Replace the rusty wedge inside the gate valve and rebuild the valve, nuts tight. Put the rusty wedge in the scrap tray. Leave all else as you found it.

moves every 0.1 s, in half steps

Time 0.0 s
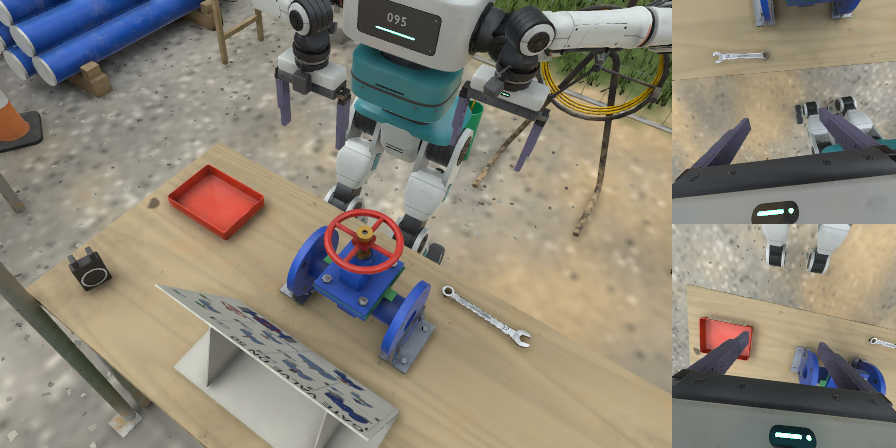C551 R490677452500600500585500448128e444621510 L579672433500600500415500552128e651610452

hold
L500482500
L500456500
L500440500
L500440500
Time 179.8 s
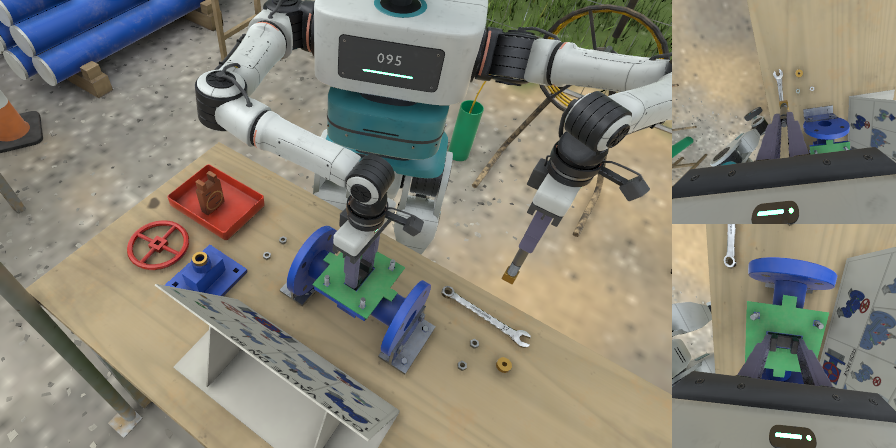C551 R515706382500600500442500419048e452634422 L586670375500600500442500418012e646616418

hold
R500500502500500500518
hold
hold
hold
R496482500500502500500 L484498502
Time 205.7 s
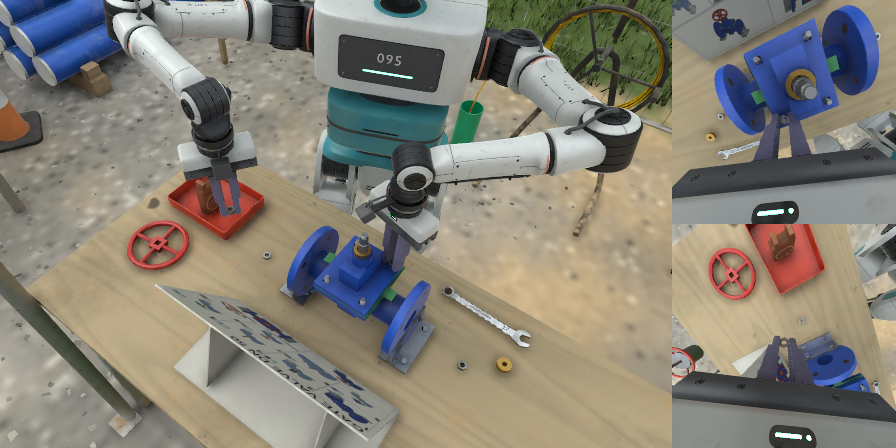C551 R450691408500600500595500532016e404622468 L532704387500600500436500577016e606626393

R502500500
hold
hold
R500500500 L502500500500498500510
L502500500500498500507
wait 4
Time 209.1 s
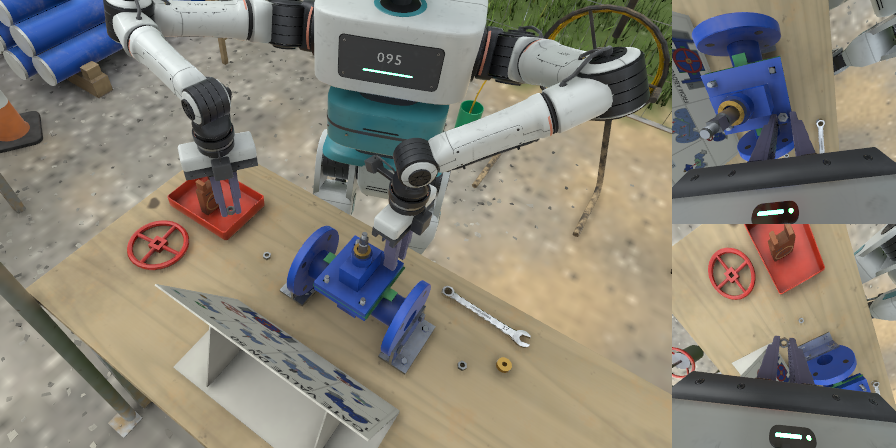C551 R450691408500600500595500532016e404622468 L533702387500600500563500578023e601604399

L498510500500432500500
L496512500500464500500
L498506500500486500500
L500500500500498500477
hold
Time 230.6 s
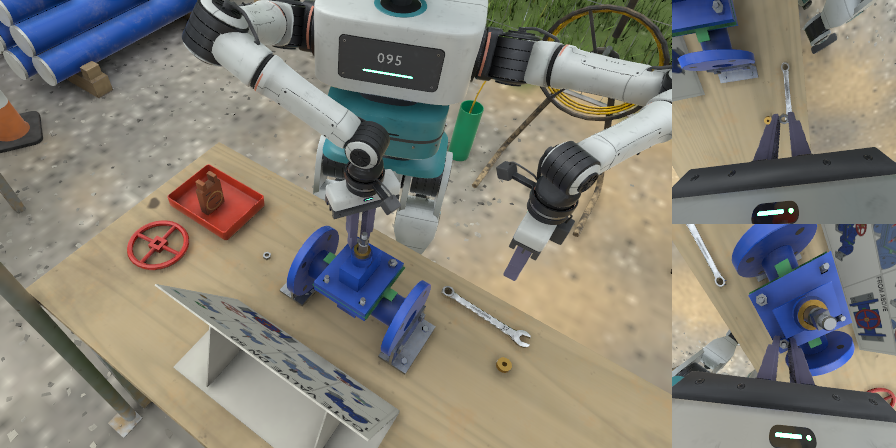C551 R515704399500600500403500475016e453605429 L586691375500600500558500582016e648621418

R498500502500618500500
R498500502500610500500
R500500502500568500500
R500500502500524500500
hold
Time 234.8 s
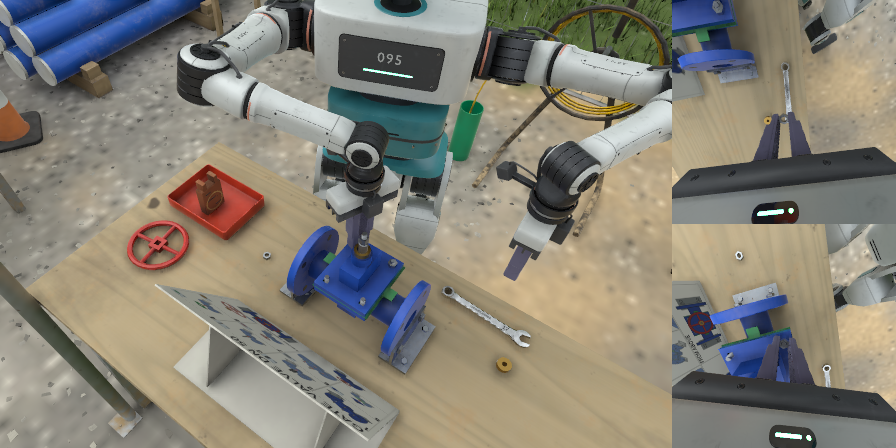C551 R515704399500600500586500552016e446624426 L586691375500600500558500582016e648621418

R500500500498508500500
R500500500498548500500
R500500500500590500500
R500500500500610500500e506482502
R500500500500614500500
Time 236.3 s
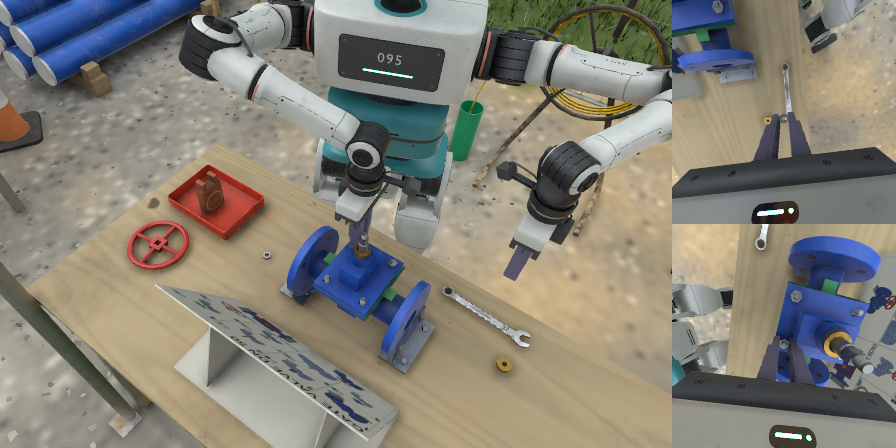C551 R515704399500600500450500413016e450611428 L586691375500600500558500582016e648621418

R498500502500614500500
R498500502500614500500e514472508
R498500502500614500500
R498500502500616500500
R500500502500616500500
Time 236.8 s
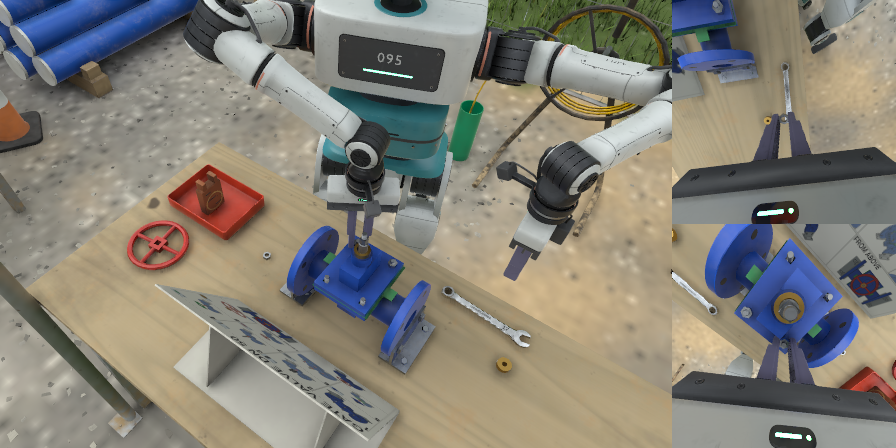C551 R515704399500600500400500503016e454605430 L586691375500600500558500582016e648621418

R500500502500606500500
R500500502500566500500
Re510488504
R500500502500504500500
hold
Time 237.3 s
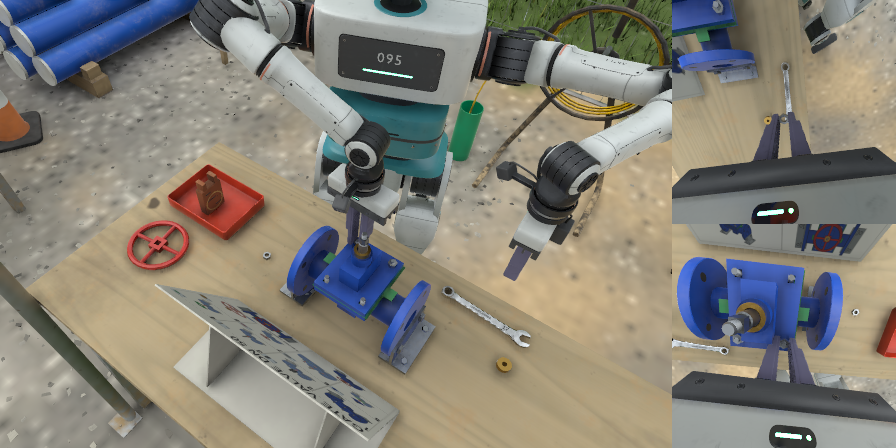C551 R515704399500600500421500561016e457600431 L586691375500600500558500582016e648621418

hold
R500500502500498500510
R500500502500498500507
hold
hold
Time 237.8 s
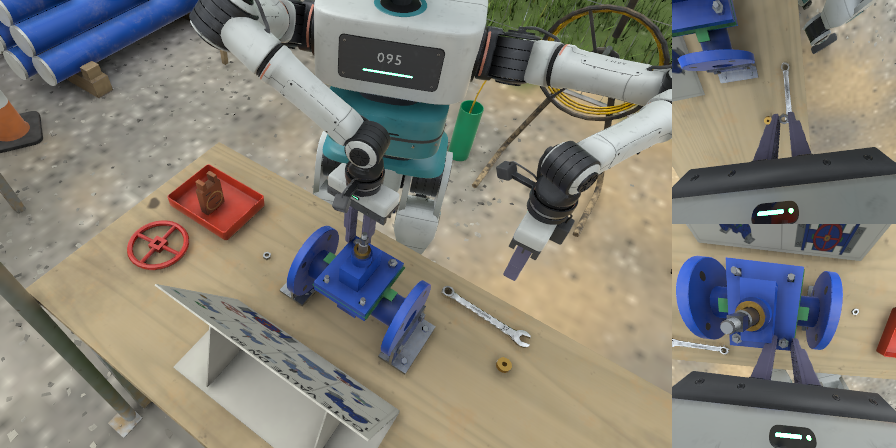C551 R515704399500600500421500561026e457600431 L586691375500600500558500582016e648621418

R500498498500496500500
R498492500500480500500
R498488504500460500500
R500492504500428500500
R500498502500400500500
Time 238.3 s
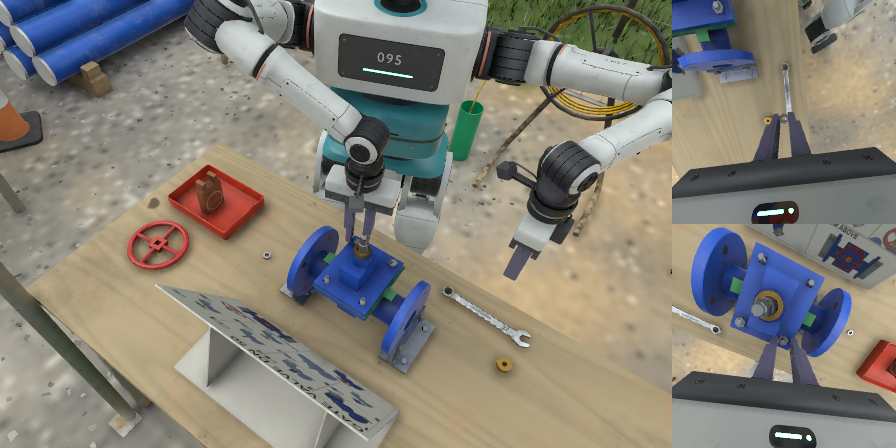C551 R515702400500600500403500523023e454602431 L586691375500600500558500582016e648621418

R500500498500388500500
R500500500500386500500
R500500500500388500500
R500500500500388500500e490520496
R500500500500386500500
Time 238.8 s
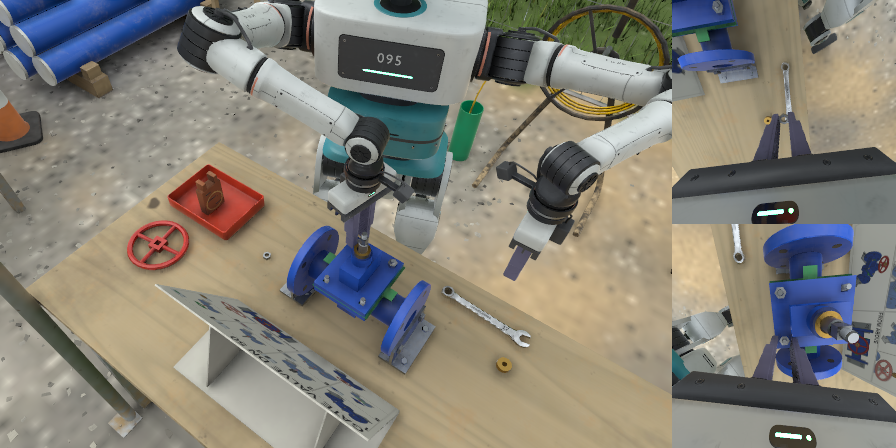C551 R514702400500600500433500426023e450609429 L586691375500600500558500582016e648622418

R500500500500386500500
R500500500500386500500
R500500500500386500500
R500500500500386500500e494516496
R500500500500386500500
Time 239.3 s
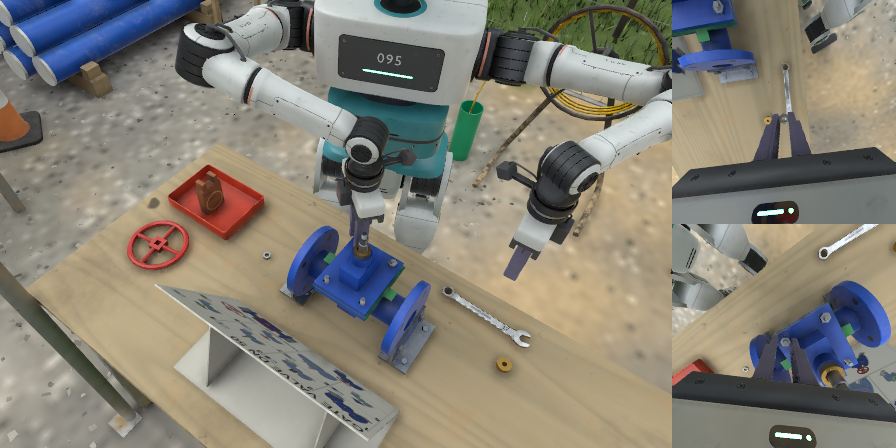C551 R514702400500600500534500406023e447616427 L586691375500600500558500582016e648621418

R500500500500388500500
R500500500500388500500
R500500500500386500500e496514498
R500500500500386500500
R500500500500386502500
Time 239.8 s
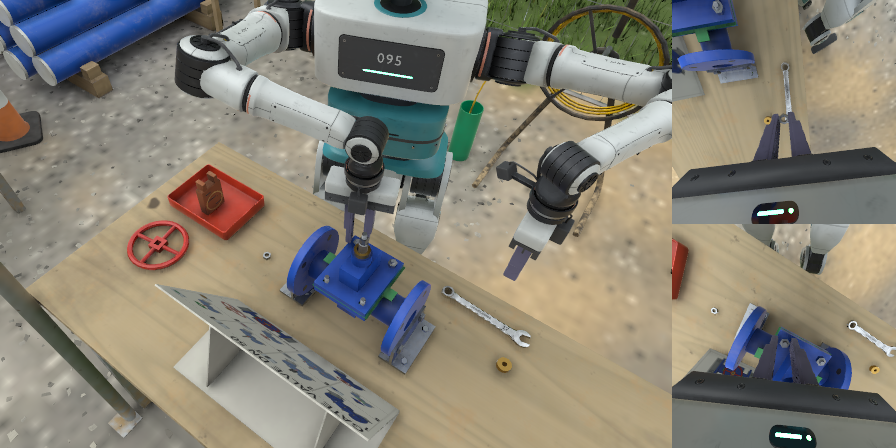C551 R514702400500600500599500485023e446620427 L586691375500600500558500582016e648622418

R500502500500392502500
R502506498500418500500
R502512496500450500500
R500508496500478500500
R500504498500494500477
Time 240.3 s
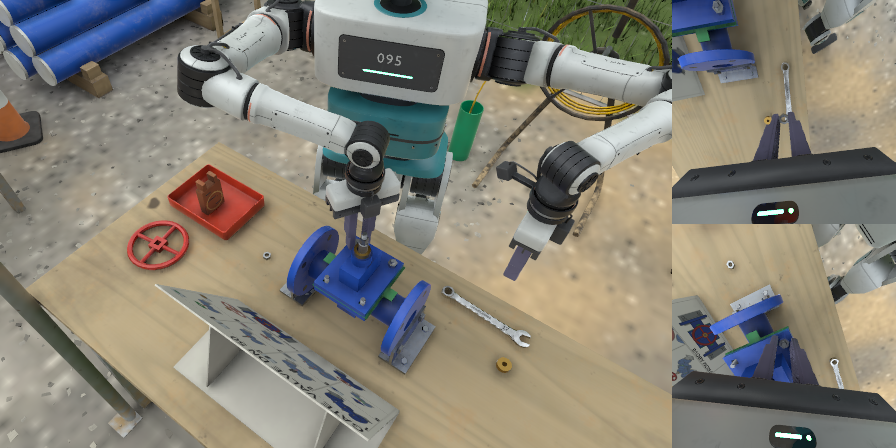C551 R515704399500600500593500538023e446624426 L586691375500600500558500582016e648622418

R500500500e504492500
hold
hold
hold
hold
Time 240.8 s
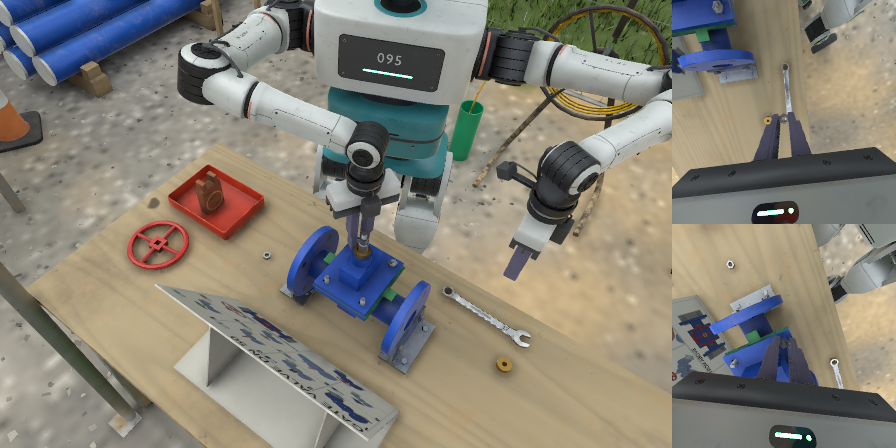C551 R515704399500600500593500538016e446623426 L586691375500600500558500582016e648621418

R500500500500508500500
R500500500500546500500
R500500500500586500500
R500500500500604500500
R500500500500608500500
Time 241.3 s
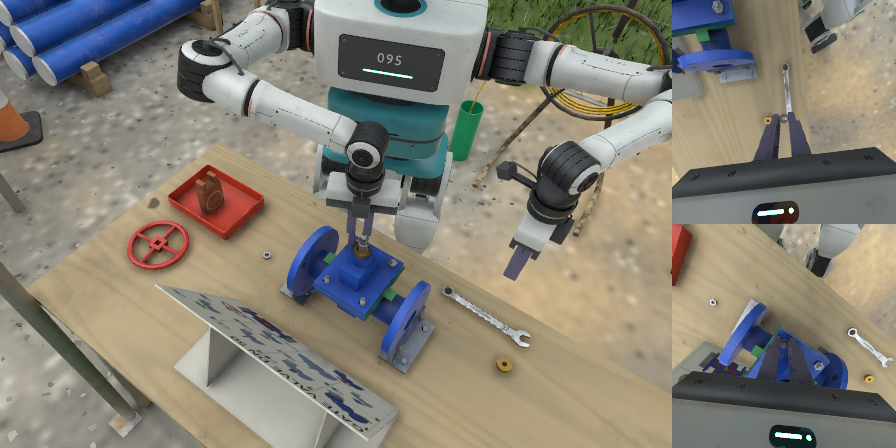C551 R515704399500600500599500485016e446622426 L586691375500600500558500582016e648621418

R500500500500608500500e502480504
R498500500500608500500
R498500500500610500500
R498500500500610500500
R498500500500608500500
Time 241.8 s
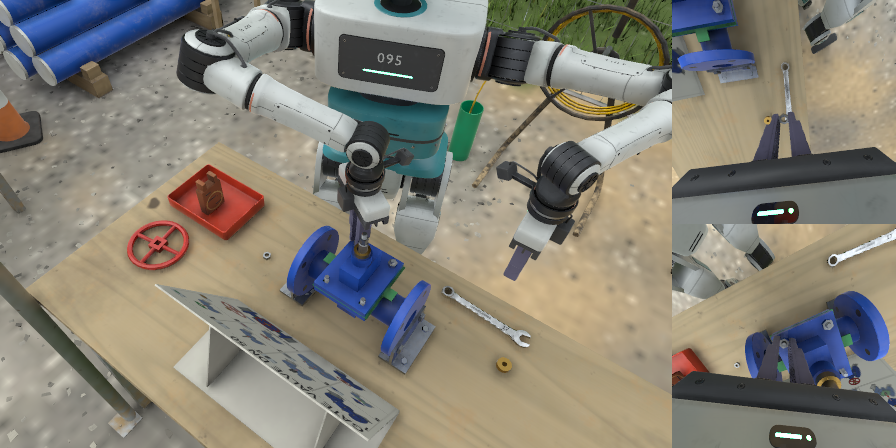C551 R515704399500600500528500404016e447618427 L586691375500600500558500582016e648621418

R498500500500608500500e508478504
R498500500500608500500
R498500500500608500500
R498500500500610500500
R498500500500610500500
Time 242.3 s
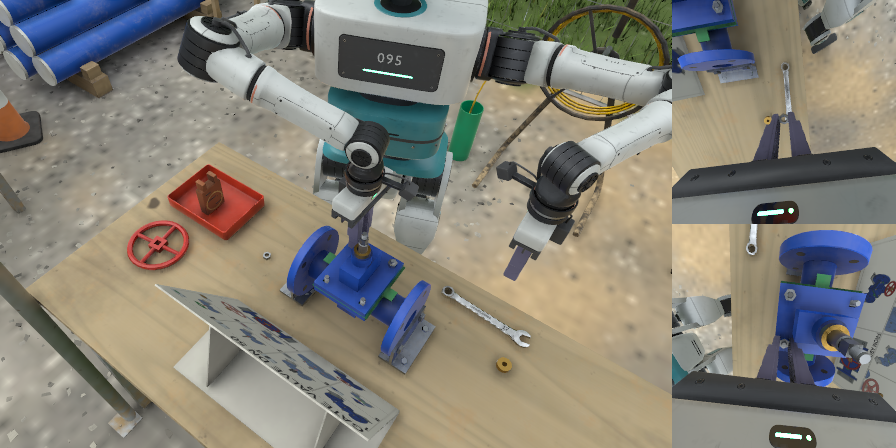C551 R515704399500600500440500420016e449613428 L586691375500600500558500582016e648621418

R498500500500610500500e514474506
R498500500500608500500
R498500502500608500500
R498500502500608500500
R498500502500608500500
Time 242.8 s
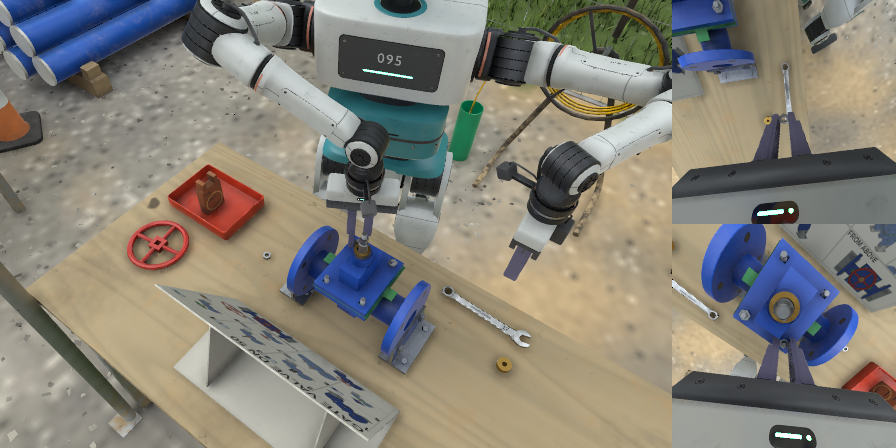C551 R515704399500600500402500520016e453606429 L586691375500600500558500582016e648622418

R500500502500610500500e522470508
R500500502502610500500
R500500502502608500500
R500500502500608500500
R500500500500602500500
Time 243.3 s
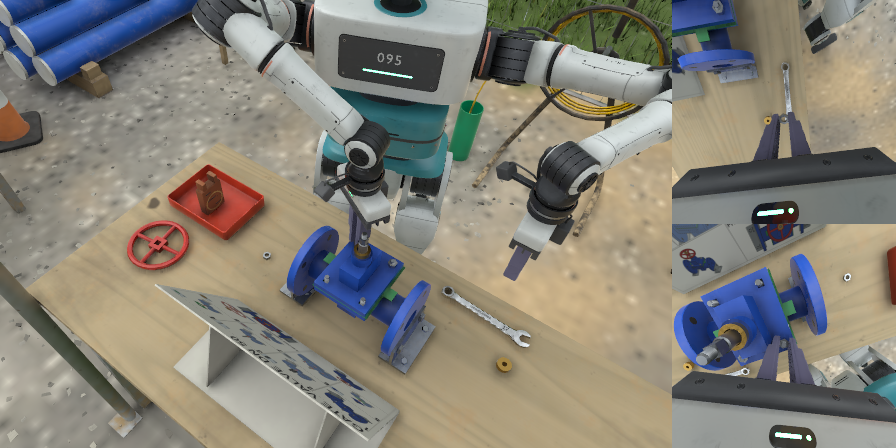C551 R515704399500600500466500594016e458599432 L586691375500600500558500582016e648621418

R500500500500564500500
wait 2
R500500500500504500500
R500500500500504500510
R500500500500504500506
hold
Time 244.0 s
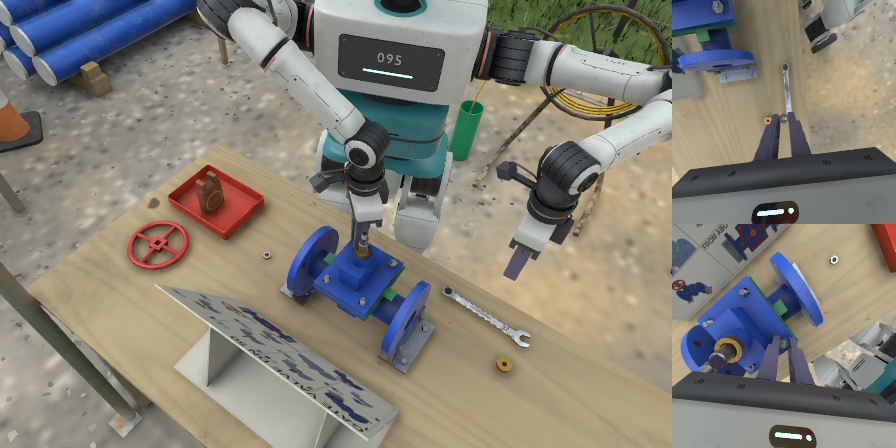C551 R515704399500600500483500599016e460597432 L586691375500600500558500582016e648621418

hold
hold
hold
R498498500 L494500500
R498480504 L464500495
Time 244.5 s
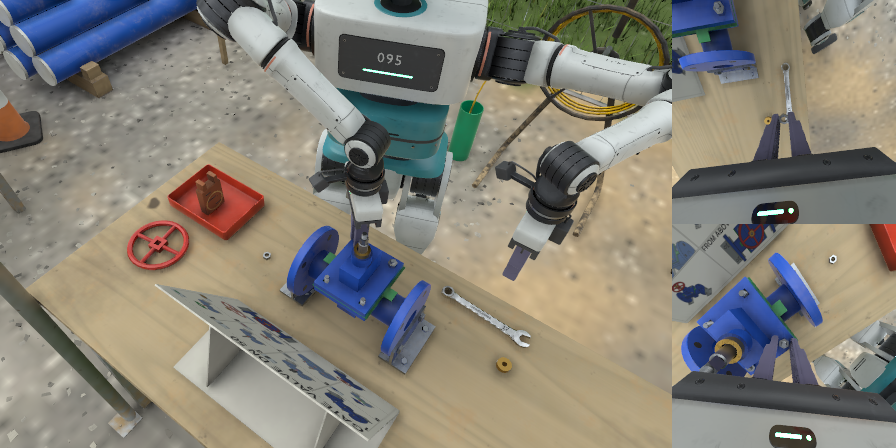C551 R515703399500600500485500599022e460597432 L585691375500600500558500582016e647621417

R496464512 L428500489e449476459
R484458528 L400500486e427472445
R467462547502496500510 L388500484e413476443
R437476541500490500500e441474543 L384500484
R408496529500484500500e423488543 L386500482
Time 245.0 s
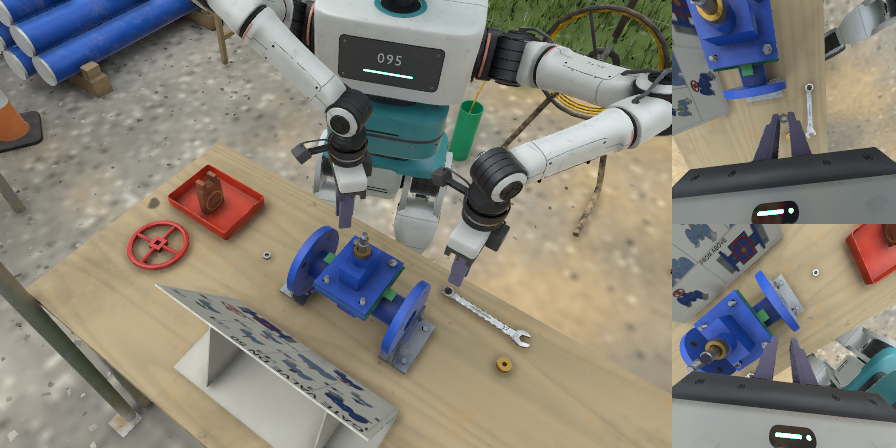C551 R504694408500600499479501598022e451590441 L556691371501600500558499582016e626615403

R394514524502480500500 L384500482
R396528522502480500500e409530533 L384502484
R408550519500484502500e406560520 L384502484
R420572517500486502500e414586507 L388500482
R432586513500488502500e424598505 L400500484498500502500
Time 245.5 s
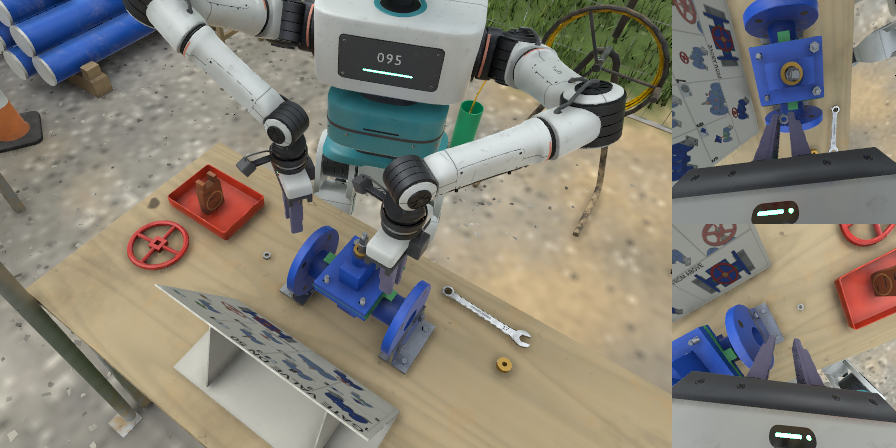C551 R479708413500600500464500593032e426601449 L525691366501600501558499582016e596615395

R440592511500488502500e434604507 L418502487
R444594511500488500500e442604515 L454500493
R444592509500490500500e450594523 L486500498
R454578509500492500500e466578523
R464558507498494502500e476554520
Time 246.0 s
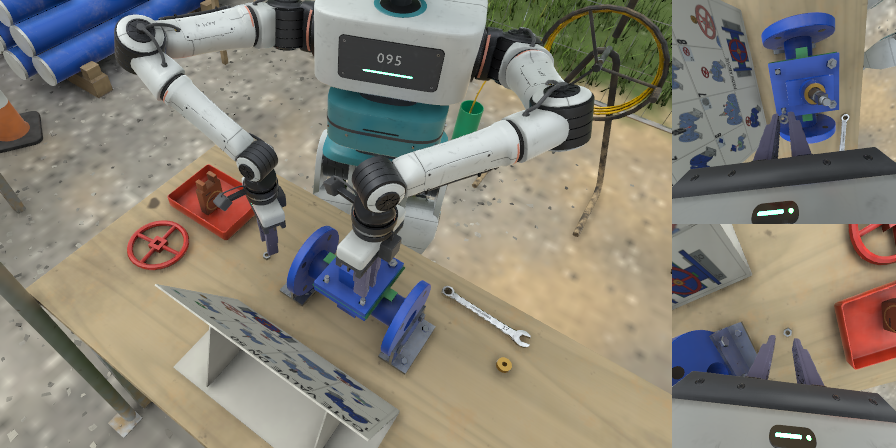C551 R465732416500600501455500589032e411627453 L516692365500600500558500582016e585616394

R480532504
hold
R500500500500500500500
hold
hold
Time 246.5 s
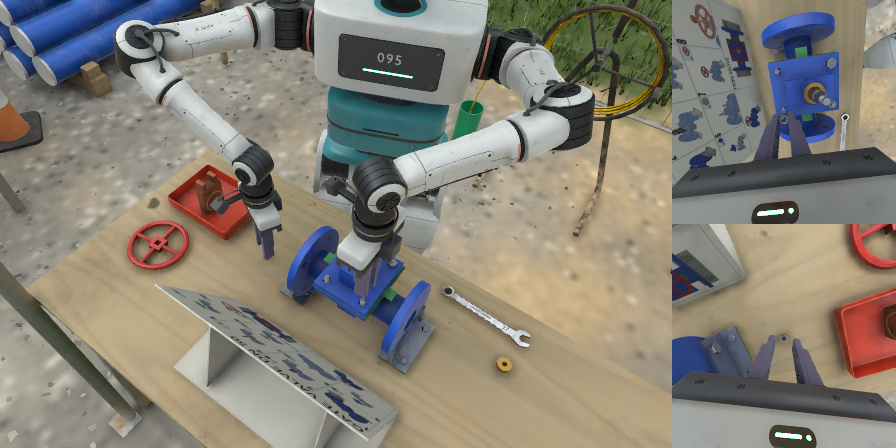C551 R463734416500600500454500589032e409631455 L517692365500600500558500582016e585616394

R502518500 L500520498
R502534500500498500500 L500542498
R502536500 L500546498
R500528500e502524496 L500538500
R500516502 L500528500
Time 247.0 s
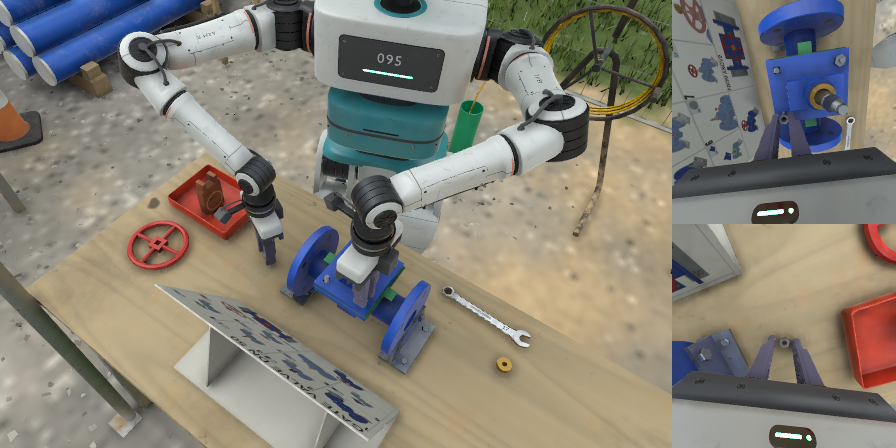C551 R463741416500600500453500589032e410635453 L517700365500600500558500582016e585621393

L500522500
R500500500 L500512500
hold
hold
R500500500500500500468 L500502498500546500500
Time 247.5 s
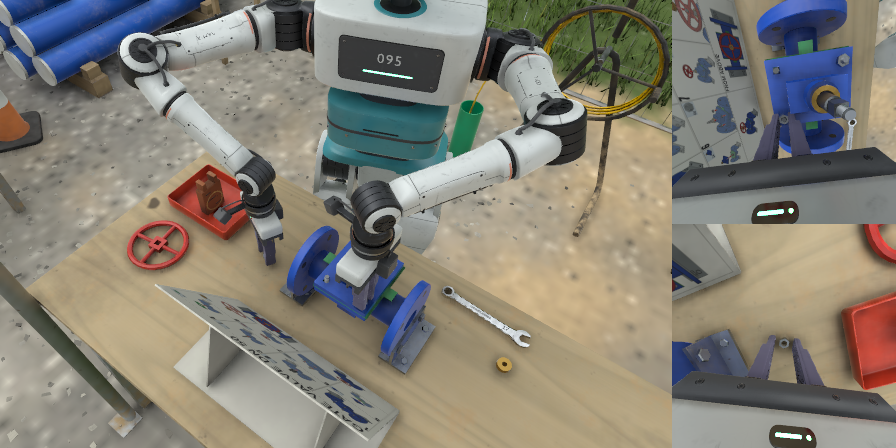C551 R463742416500600500454500589032e410636453 L516703365500600500561500579016e585622393

L500502498500592500500
L500502498498610500500
L500502498500612500500
L500502500500610500500
L500502500500610500500
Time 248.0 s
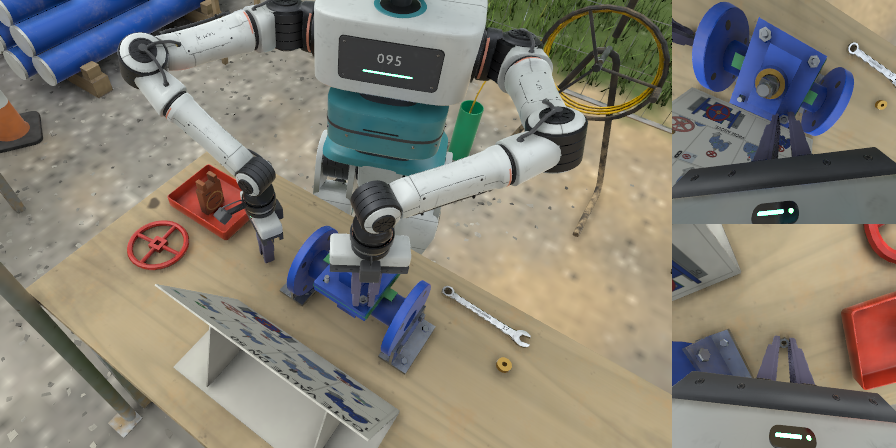C551 R463742416500600500454500589016e410636453 L516703365500600500599500488016e586625392

L500502500500612500500
L500502500500612500500
L500502500500610500500e498504498
L500502498500610500500
L500502498500610500500
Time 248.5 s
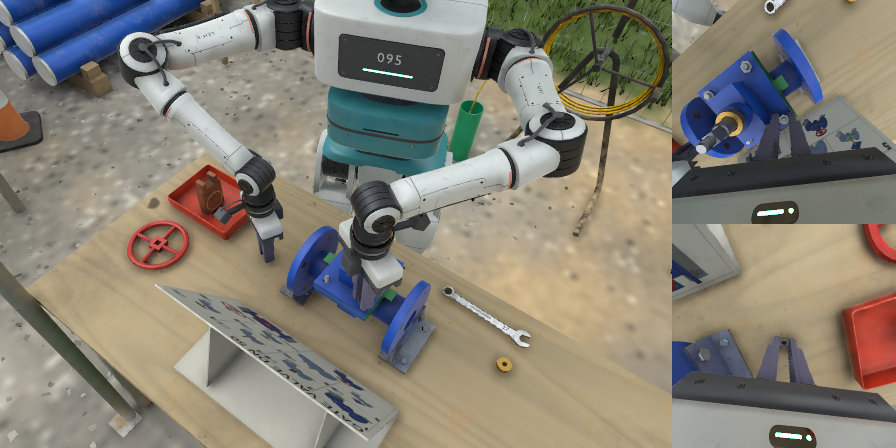C551 R463742416500600500454500589016e410636453 L516703365500600500539500408016e586627392

L500502498500610500500
L500502498500610500500
L500502498500612500500
L500502498500612500500
L500502498500610500500
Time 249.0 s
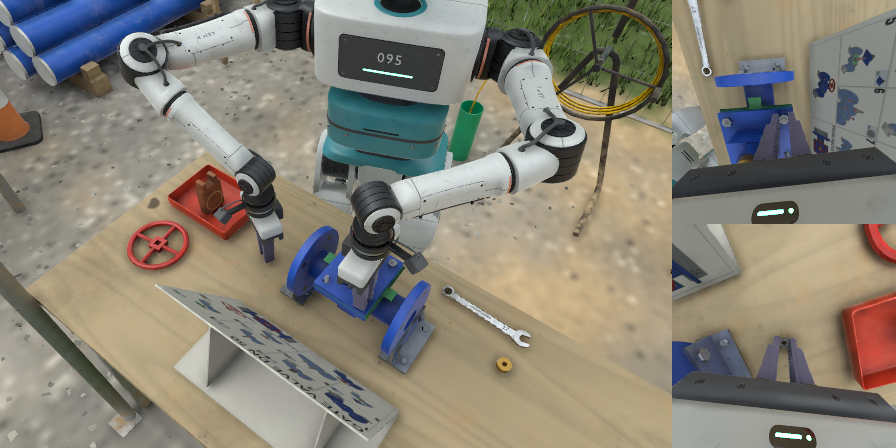C551 R463742416500600500454500589016e410636453 L516703365500600500440500420016e586630392

L500502498500610500500
L500502498500610500500
L500502498500610500500e500502500
L500502498498610500500
L500502498498610500500
